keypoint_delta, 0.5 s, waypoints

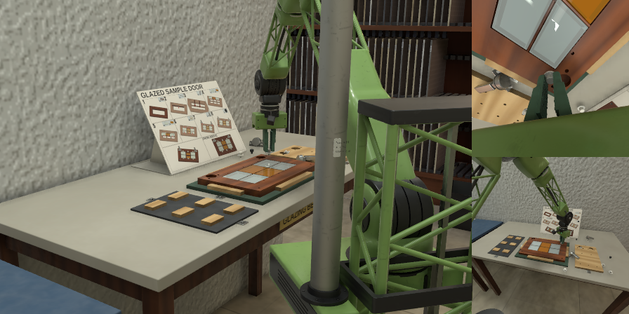R 115 455 1833, 0 100 0, -97 0 -26, 12. Base. Camera 497, 0 25 97, 100 0 0

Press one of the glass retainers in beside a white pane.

R463506467487500497510499503 B500500500
